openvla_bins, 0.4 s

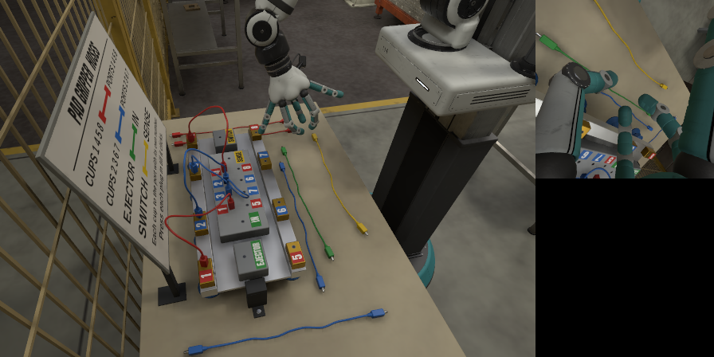R 92 -141 821, 42 71 56, 10 58 -81, 36, tips 0 -26 146, 112 -36 130, 15 21 146, -15 21 146, -112 -37 130. Base. Camera 668, 1 -69 -73

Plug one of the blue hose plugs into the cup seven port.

160 151 144 154 115 84 58 128 128 128 128 128 128 128 128 128 128 128 128 128 128 128 128 128 128
